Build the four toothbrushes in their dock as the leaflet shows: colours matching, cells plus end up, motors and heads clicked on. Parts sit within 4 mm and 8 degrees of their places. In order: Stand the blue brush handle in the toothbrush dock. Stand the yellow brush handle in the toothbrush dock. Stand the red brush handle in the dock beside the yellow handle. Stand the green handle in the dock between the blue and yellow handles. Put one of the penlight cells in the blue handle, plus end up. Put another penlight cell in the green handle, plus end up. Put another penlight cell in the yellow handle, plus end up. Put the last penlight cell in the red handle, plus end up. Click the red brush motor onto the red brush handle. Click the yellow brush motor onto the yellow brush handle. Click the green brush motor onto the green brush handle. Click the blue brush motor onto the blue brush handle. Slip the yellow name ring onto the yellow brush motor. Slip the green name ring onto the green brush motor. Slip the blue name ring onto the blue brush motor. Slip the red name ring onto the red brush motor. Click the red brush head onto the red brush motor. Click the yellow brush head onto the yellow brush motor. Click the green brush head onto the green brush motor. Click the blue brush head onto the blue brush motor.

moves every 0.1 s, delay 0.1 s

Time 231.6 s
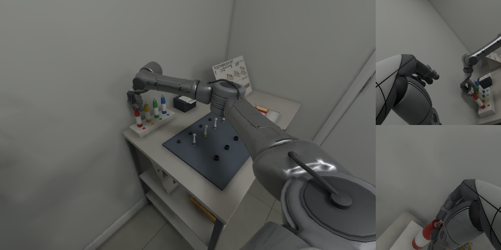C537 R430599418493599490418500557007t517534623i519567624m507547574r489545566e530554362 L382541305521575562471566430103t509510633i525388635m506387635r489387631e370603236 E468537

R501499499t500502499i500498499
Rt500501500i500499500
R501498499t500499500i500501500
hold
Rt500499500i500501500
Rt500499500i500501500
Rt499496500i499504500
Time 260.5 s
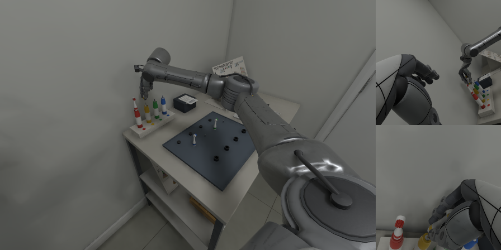C537 R441585428477597491457498590004t517539633i526560635m507557636r489547560e540549362 L382542305521575562471566430103t509510633i525388635m506387635r489387631e371604236 E468537

R500506499t498513496
Rt498514496m499492496
R501500499t498514495
Rt498515495i499494498
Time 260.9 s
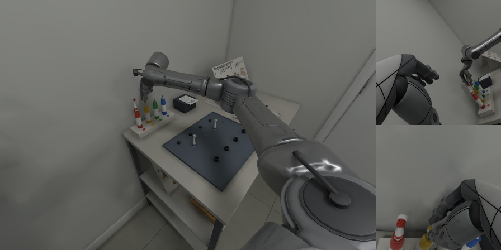C537 R440588428477597492459498591005t516538634i526559635m507558636r489547560e539551362 L382543305521575562471566430103t509510633i525388635m506387635r489387631e371605235 E468537

Rt498515495
Rt498514495
R502499499t497514495
Rt497514495
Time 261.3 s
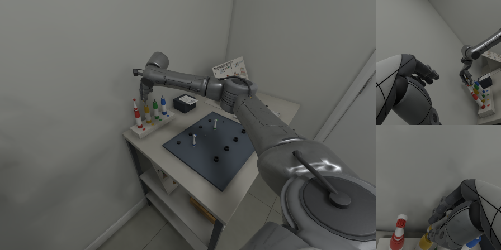C537 R440588428477597492459498591005t517538634i526560635m507558636r489547560e539551362 L382543305521575562471566430103t509510633i525388635m506387635r489387631e371605235 E468537

Rt497514495
Rt497514495
Rt497514496
Rt497514496
R501499499501500500500t497514495
R501499499502500498500t497514495i498494498
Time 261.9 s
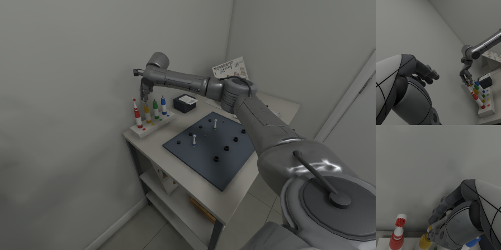C537 R441588428477597492459498591005t516538634i526559635m507558636r489547560e539551362 L382543305521575562471566430103t509510633i525388635m506387635r489387631e371605235 E468537

R501499498504499496500t497514495
R500499498506498494500t497514495
R499500498507498493500t497514495
R499500498507498493500t497514495
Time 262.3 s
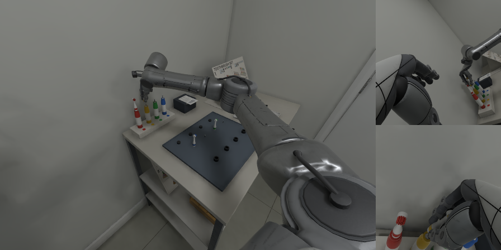C537 R441588428484599499457494590005t517538634i526560635m507558636r489547560e538551362 L382543305521575562471566430103t509510633i525388635m506387635r489387631e371605235 E468537

R500500498506499494500t497514496
R500500498504499496500t497514496
R500501498502499498500t497514496
R501502499t497514495
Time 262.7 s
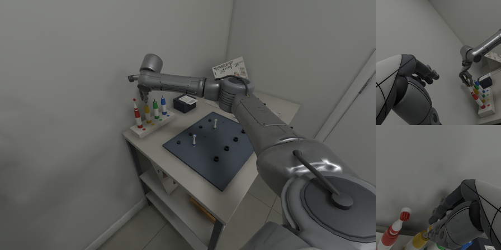C537 R441588428491599505455491589005t516538634i526560635m507558636r489547560e537550362 L382543305521575562471566430103t509510633i525388635m506387635r489387631e371605235 E468537

R501504499t497514495
R501505499t497514495
R501505499t497514495
Rt496514495
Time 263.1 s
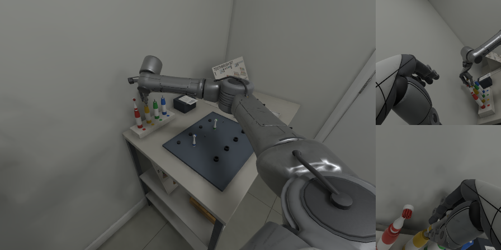C537 R441590428492599506455491589005t517538634i526560635m507558636r489547560e537552362 L382543305521575562471566430103t509510633i525388635m506387635r489387631e371605235 E468537

Rt496514495
R501501499t497516494i498492497m499491495
Rt496515494i498493497
Rt497518493i498491496m499490494
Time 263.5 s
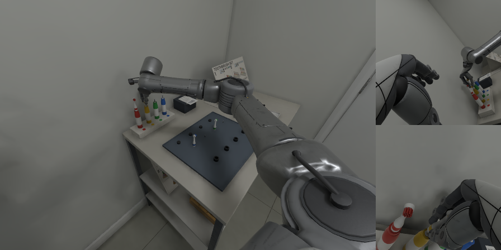C537 R441591428492599506455491589004t517538634i526560635m507558636r489547560e537552362 L382543305521575562471566430103t509510633i525388635m506387635r489387631e371605235 E468537

R501503499t497521492m499489494
R501505499t497521493
R501507499t497520493
R501508499t497520493
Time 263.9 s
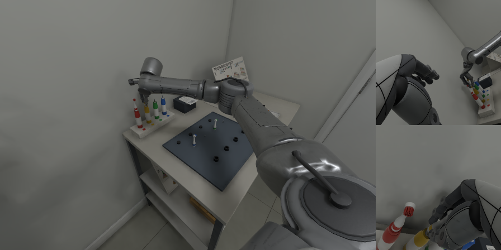C537 R441592428492599506455491589004t517538634i526559635m507558635r489547560e537552362 L382543305521575562471566430103t509510633i525388635m506387635r489387631e371605236 E468537

R501506499t497520492
R501508499t497520492
R501509500t497520493
R501511500t497520493
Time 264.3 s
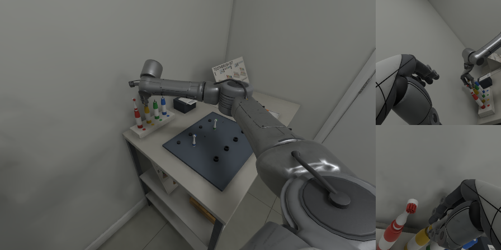C537 R440593428492599506455491589004t517539633i526559635m507558635r489547560e537554363 L382543305521575563471566430103t509510633i525388635m506387635r489387631e371605236 E468537

R501512500t497520493
R502511500t497520493
R502513499t497520492
R502513499t497520492m499490495
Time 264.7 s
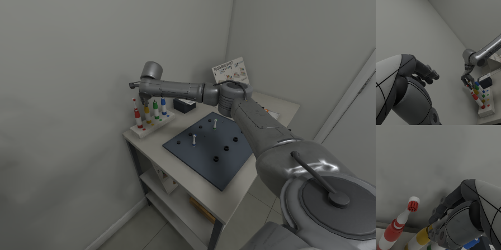C537 R440595429491599507455490589004t517538634i526559634m507557635r489547560e536555363 L382543305521575563471566430103t509510633i525388635m506387635r489387631e371605236 E468537

R501500500500500500500t502521492i497491497m499489495
Rt502521493
Rt502521492i497490496
Rt502521493i497489496
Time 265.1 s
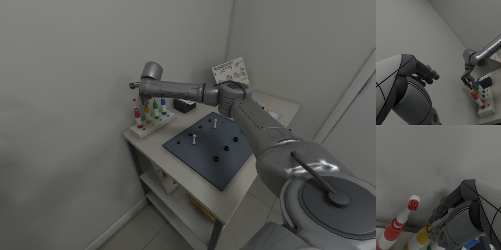C537 R440595429491599507454490588004t517539634i526560635m508558635r489547560e537555362 L382543305521575562471566430103t509510633i525388635m506387635r489387631e371605235 E468537

Rt502521492
Rt502521492
Rt502518494i498490496m498490495
R501500499499500500500t501507498i499496499m499496498
Rt500499500i500501500m501500500
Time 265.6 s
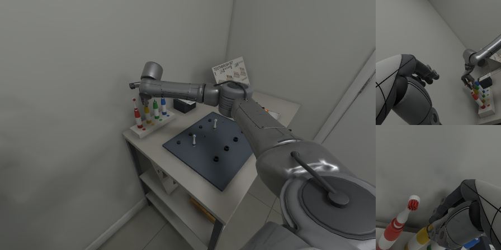C537 R441595428492599507454490588004t517539634i526560635m507557635r489547560e537555362 L382543305521575562471566430103t509510633i525388635m506387635r489387631e371605236 E468537

R501499499m501501500
Ri500501500m501501500
R501498499t500500499i500501500m500501500
R501497499t500498500i500502500m500503500
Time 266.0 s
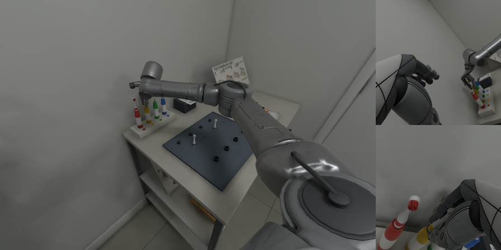C537 R441595428492599506454491589008t516537634i526563636m508559635r489547560e537554362 L382543305521575562471566430103t509510633i525388635m506387635r489387631e371605235 E468537

R501495499t499494500i500506500m500508500r500499502
R501495499t498490500i500510499m500515499r500499505
R501494499i500510500m499513500r500499506
R501493499t499495500i500506500m499507500r500499506
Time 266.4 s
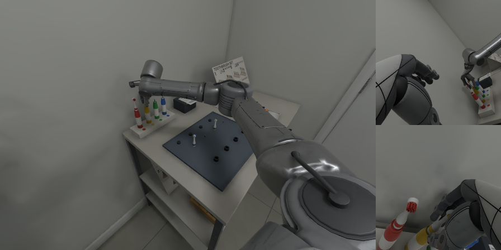C537 R441593428492599506454491589028t515528634i526572635m507572635r489546565e537554362 L382543305521575562471566430103t509510633i525388635m506387635r489387631e371605235 E468537

R501491499t500500501r500499505
R501487499r500498504
R501478499t500501500r500499503
R500468499r500499502
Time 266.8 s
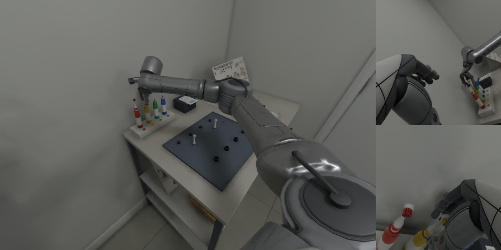C537 R441589428491599506455491589030t515528635i526574635m507574635r489544570e537552362 L382543305521575562471566430103t509510633i525388635m506387635r489387631e371605235 E468537

R498466497500498500500
R496469494499495501500
R490477486498491502500
R482484479498488504500e494492500
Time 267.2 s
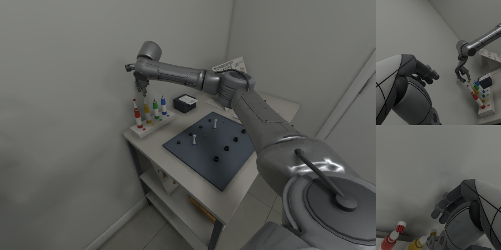C537 R439576427490599505450491586030t515528634i526574635m507574635r489543571e536546362 L382543305521575562471566430103t509510633i525388635m506387635r489387631e371605235 E468537

R480493477498487504500 Le501501500
R483500480498488503500
R490506487498491502500e496506500
R495504494499495502500e499501500
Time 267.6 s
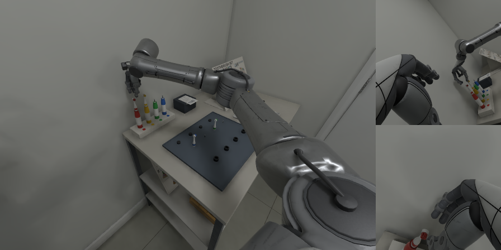C537 R431575418486599500436491576030t515528634i526574635m507574635r489543571e535546362 L382543305521575562471566430103t509510633i525388635m506387635r489387631e371605235 E468537

R500505497499498501500
hold
hold
hold
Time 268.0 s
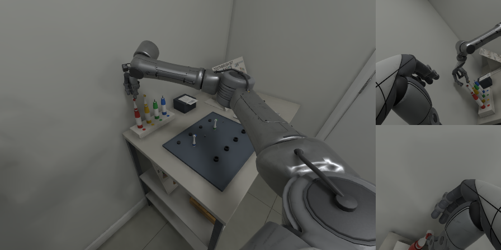C537 R430576417484599498434491574030t515528634i526574635m507574635r489543571e535546362 L382543305521575562471566430103t509510633i525388635m506387635r489387631e371605235 E468537

R501505499
R502512499
R502522499
R501528499
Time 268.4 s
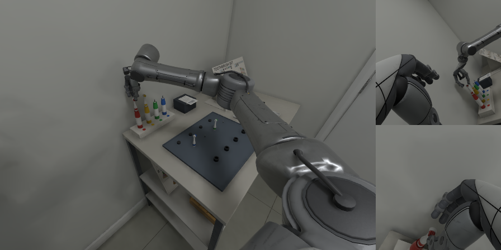C537 R430581417484599498434491574030t515528634i526574635m507574635r489543571e536549362 L382543305521575562471566430103t509510633i525388635m506387635r489387631e371605235 E468537

R501530498
R501525499
R501518499
R501510499
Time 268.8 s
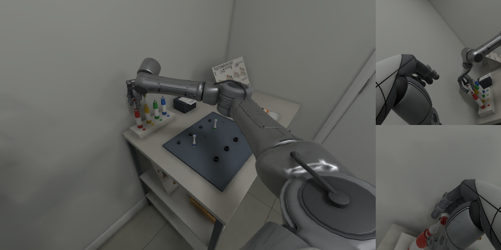C537 R430592417485599498434491574030t515528634i526574635m507574635r489543571e536554362 L382543305521575562471566430103t509510633i525388635m506387635r489387631e371605235 E468537

hold
hold
hold
hold
R501500499501500501500t500501500i500498500m500499500
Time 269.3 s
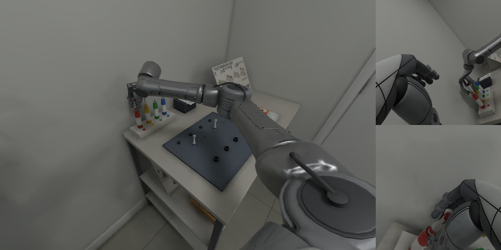C537 R430594417484599498434491574030t515528634i526574635m507574635r489543571e536556362 L382543305521575562471566430103t509510633i525388635m506387635r489387631e371605235 E468537

Rt501504500i500495500m500495500
hold
Rt501504500i500495500m500495500
Rt500503500i500495500m500495500
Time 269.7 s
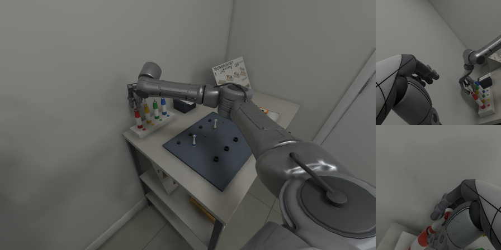C537 R430594417484599499434490574022t515531634i526569635m507569635r489543571e537557362 L382543305521575562471566430103t509510633i525388635m506387635r489387631e371605235 E468537

Rt500503500i500495500m500495500
Rt500503500i500495500m500495500
Rt501503500i500494500m500495500
Rt501503500i500494500m500495500
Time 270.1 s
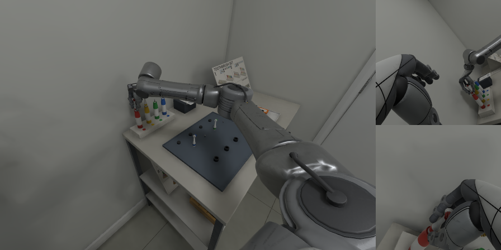C537 R430594417484599499434490574012t516535634i526563636m507563635r489543571e537557362 L382543305521575562471566430103t509510633i525388635m506387635r489387631e371605235 E468537

Rt501503500i499494500m500495500
Rt500499500i499499499m500495500
Rt500504499i499497499m500499499
Rt501511497i499495498m500497498r500500498
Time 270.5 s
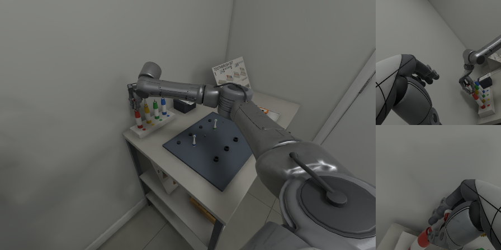C537 R430594417484599499434490574009t516534634i526560635m507559636r489543571e537557362 L382543305521575562471566430103t509510633i525388635m506387635r489387631e371605235 E468537

Rt502517495i499493498m500496497r500500497
Rt501513497i499494498r500500497
R500499499500499500500t501512496i498492497m500494497r500500497
R500499499500494500500t501512496r500500497
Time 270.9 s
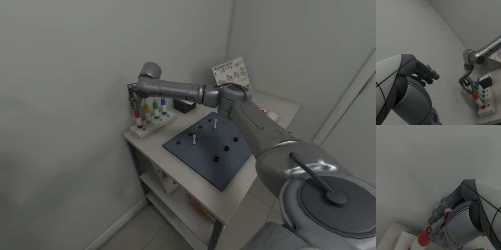C537 R430594417484599499433490574006t516537634i526560636m507560635r489543568e537557362 L382543305521575562471566430103t509510633i525388635m506387635r489387631e371605235 E468537

R501499499500489500500t501512496m499494497r500500497
R501499499500492500500t501513496r500500497
Rt501514496i498491497m499494497r500501497
Rt501515495m500493497r500501497
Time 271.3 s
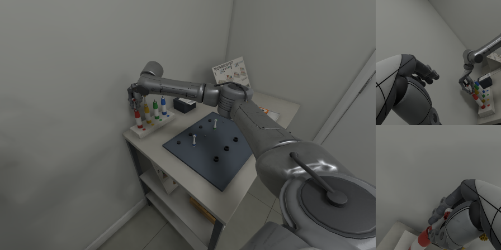C537 R430594417484599497426490567006t516537634i526559636m506559635r489543564e537556362 L382543305521575562471566430103t509510633i525388635m506387635r489387631e371605235 E468537

Rt501515495r500501497
R501499499500499500500t501514495r500501498
R501499499500494500500t501514495
R501499499500490500500t500510497i498493497m499495498r500502499
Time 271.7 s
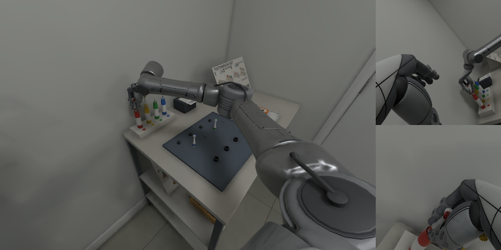C537 R430594417484599497425490566005t516538634i526559636m507559635r489545561e537556362 L382543305521575562471566430103t509510633i525388635m506387635r489387631e371605235 E468537

R501499499500492501500t500511497
Rt500511497
Rt500511497m500496498
Rt500511497
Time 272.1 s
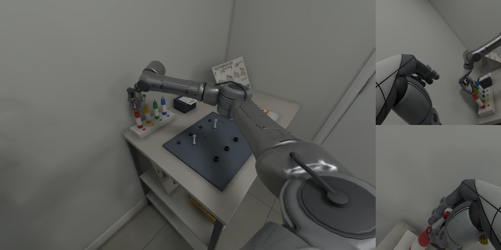C537 R430594417484599495420490559005t516537634i526559635m506558635r489547560e537556362 L382543305521575562471566430103t509510633i525388635m506387635r489387631e371605235 E468537

R501499499500499500500t500511497
R501499499500493500500t500511497
R501499500500488500500t500511496
R501499500500491500500t500511496e491496500
Rt500513496m500495498
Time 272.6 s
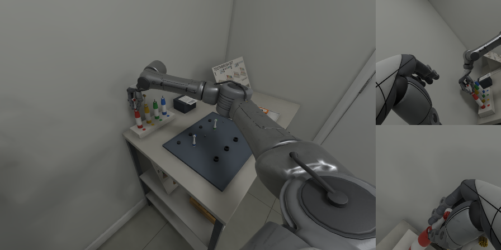C537 R430594417485599494414490551005t516537634i526559635m506559635r489547560e535555362 L382543305521575562471566430103t509510633i525388635m506387635r489387631e371605235 E468537

Rt500513496i498492498
Rt500513496
Rt500510497i498494498m500496498
Rt500503499i499498499m500498499
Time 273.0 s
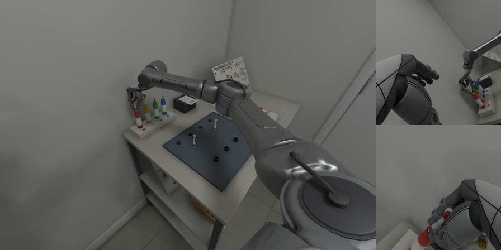C537 R430594417485599493413490548005t516538634i526558636m506559635r489547560e535554362 L382543305521575562471566430103t509510633i525388635m506387635r489387631e371605235 E468537

R501498499t500499500i500501499m500500499
R501497499m500501500
Rt500499500i500501500m500501500
R500496499i500501500m500501500
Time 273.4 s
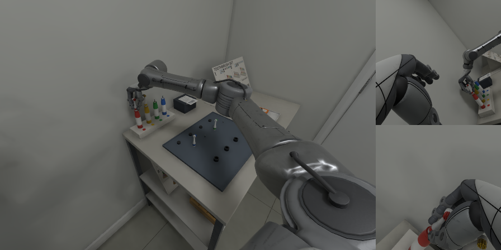C537 R430594417485599493413490548009t516536634i527560636m507560635r489547560e535554362 L382543305521575562471566430103t509510633i525388635m506387635r489387631e371605235 E468537

R500496499t500497500i500503500m500503500
R501496498t499493500i500509500m500510500r500499503
R501495499t498490500i499512500m500513500r500499506
R501494499t499493500i499510500r500499506
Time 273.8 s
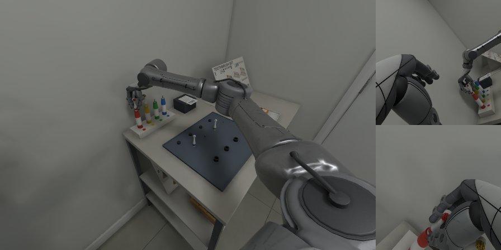C537 R430593417485599493413490549019t515531634i527566636m507566635r489546562e535554362 L382543305521575562471566430103t509510633i525388635m506387635r489387631e371605235 E468537

R501493499t500497500m500505500r500499506
R501490499t500501500r500498505
R501485499r500498504
R501475499
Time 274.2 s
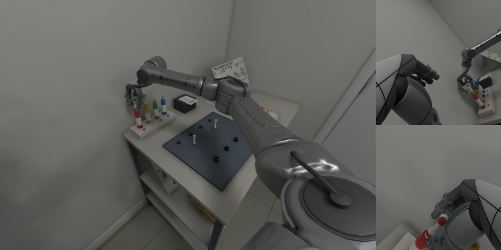C537 R430589417485599493413490548031t515527634i526573636m507574635r489544570e535552362 L382543305521575562471566430103t509510633i525388635m506387635r489387631e371605235 E468537

R502467499
R505466498500498500500
R510474499499496500500
R523484500499493499500
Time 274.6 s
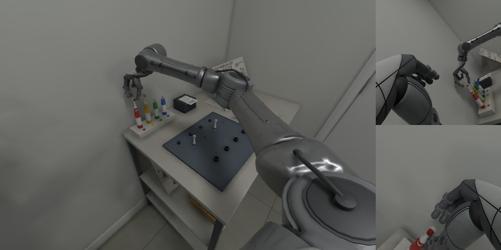C537 R432576417485599492412490546030t515527634i526574636m507574635r489543571e535545362 L382543305521575562471566430103t509510633i525388635m506387635r489387631e371605235 E468537

R537495501498491499500
R548503501498490499500e528500501
R553507501498490499500
R555510501498491499500
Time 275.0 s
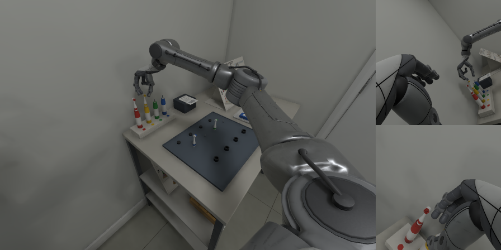C537 R447575418487599489407492535030t515527634i526574636m507574635r489543571e544544362 L382543305521575562471566430103t509510633i525388635m506387635r489387631e371604235 E468537

R554511501498491499500
R554513501498491499500
R553514500498491499500
R553514501497492499500e524504495
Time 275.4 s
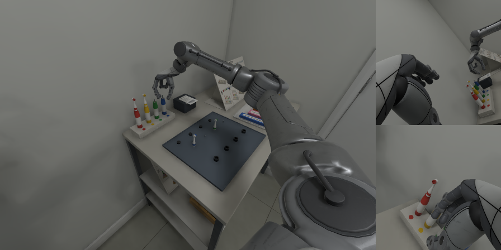C537 R470580418490599486403493523030t515527634i526574636m507574635r489543571e559547361 L382542305521575562471566430103t509510633i525388635m506387635r489387631e371604235 E468537

R553514501497492499500e520502495
R553515500498492498500
R553517500499492498500
R552517501498492499500
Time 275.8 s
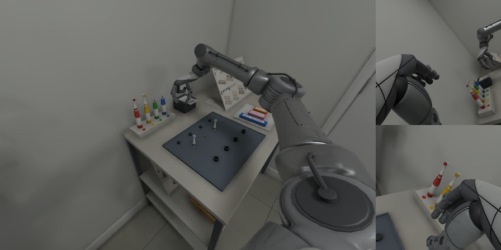C537 R495588419493598483401495510030t515527634i526574636m507574635r489543571e573550357 L382543305521575562471566430103t509510633i525388635m506387635r489387631e371605235 E468537

R552518501498492499500
R552519500498491498500
R551519500498491498500
R549521500498491498500
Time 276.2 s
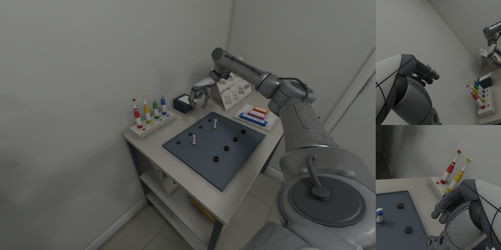C537 R514595419496598480400496499030t515527634i526574636m507574635r489543571e578552355 L382543305521575562471566430103t509510633i525388635m506387635r489387631e370605235 E468537

R547522500498490498500e495504502
R540523499498490499500
R530522499498492499500
R516519499499495498500
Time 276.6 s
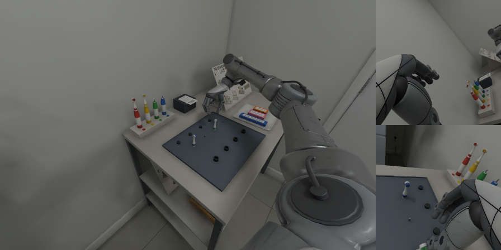C537 R532604420500597478401496486030t515527634i526574636m507574635r489543571e579554355 L382543305521575562471566430103t509510633i525388635m506387635r489387631e370605235 E468537

R506514498499497498500
R501507498
hold
hold
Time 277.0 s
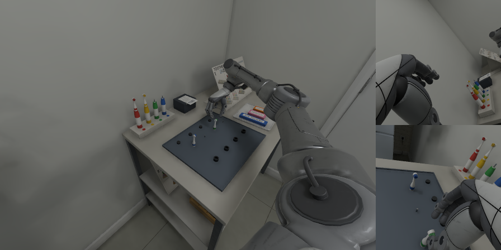C537 R535609420502597476402498482030t515527634i526574636m507574635r489543571e576556356 L382543305521575562471566430103t509510633i525388635m506387635r489387631e370605235 E468537

hold
R500499498
hold
R499499497
R498499497
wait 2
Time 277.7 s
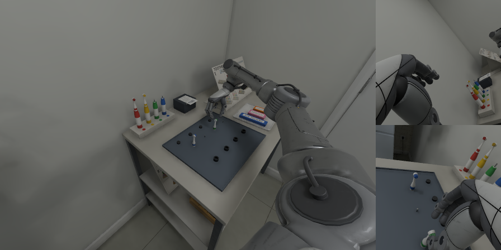C537 R535610420502597476402498482030t515527634i526574636m507574635r489543571e576557355 L382543305521575562471566430103t509510633i525388635m506387635r489387631e370605235 E468537

hold
R500504498
R500511498
R500521498
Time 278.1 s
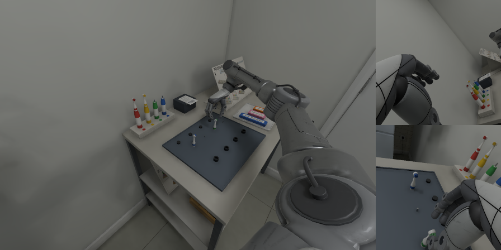C537 R535611420502597476402498482030t515527634i526574636m507574635r489543571e576557356 L382543305521575562471566430103t509510633i525388635m506387635r489387631e370605235 E468537

R500528498501500500500
R500529498
R500525498
R499517498
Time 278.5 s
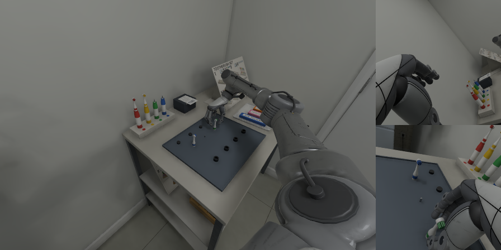C537 R535624420502597476402498482030t515527634i526574636m507574635r489543571e574564355 L382543305521575562471566430103t509510633i525388635m506387635r489387631e370605235 E468537

R499510498
R500503498
hold
hold
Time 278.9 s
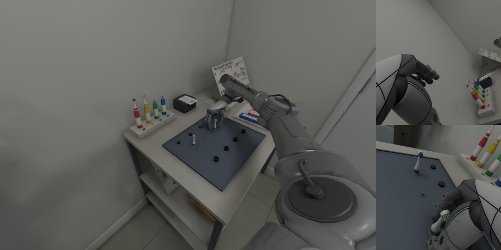C537 R535627420502597477402498482030t515527634i526574636m507574635r489543571e573565355 L382543305521575562471566430103t509510633i525388635m506387635r489387631e370605235 E468537

hold
hold
R500499499t500501500i500498500m500499500
R500500499t501505500i500494500m500496500
hold
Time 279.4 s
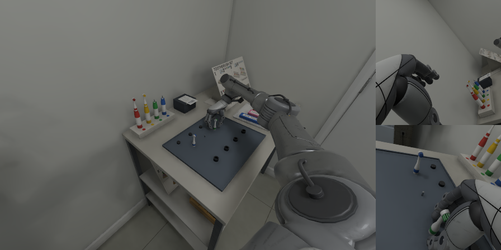C537 R535627420502597477402498482029t515528634i526573636m507573635r489543571e573565356 L382543305521575562471566430103t509510633i525388635m506387635r489387631e370605235 E468537

Rt501504500i500494500m500496500
Rt501504500i500494500m500496500
Ri500494500m500496500
Rt501503500i500494499m500496500
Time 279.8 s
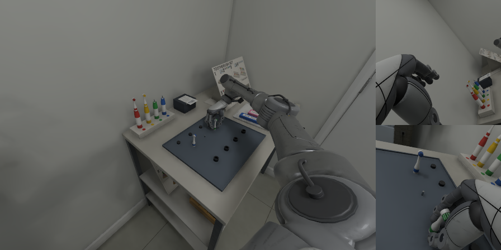C537 R535628420502597477402498482015t516534634i526564636m507567635r489543571e572566356 L382543305521575562471566430103t509510633i525388635m506387635r489387631e370605235 E468537

Rt501503500i500494499m500496500
Rt501504500i500494500m500496500
Rt500499500i499500500m500496500
Ri499501500m500496500
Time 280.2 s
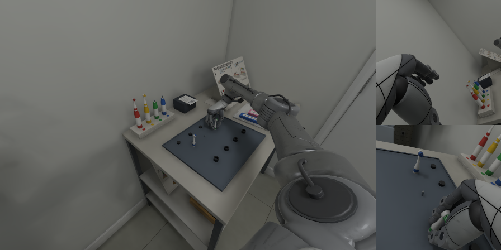C537 R535627420502597477402498482010t516536634i526560636m507563635r489543571e572566356 L382543305521575562471566430103t509510633i525388635m506387635r489387631e370605235 E468537

R500498498m500496500
R500494498m500495500
R500490498t500505499i500496499m500499499
R500485498t501514496i499492497m500496497r500501498
